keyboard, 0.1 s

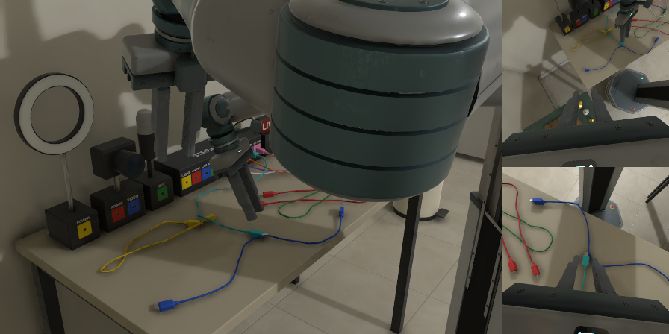R 6 597 1073, 37 92 -14, -37 0 -93, 33. L -106 264 655, -15 94 31, 89 0 45, 28. Base. Camera 1425, 0 41 91, 100 0 0

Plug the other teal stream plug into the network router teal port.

-
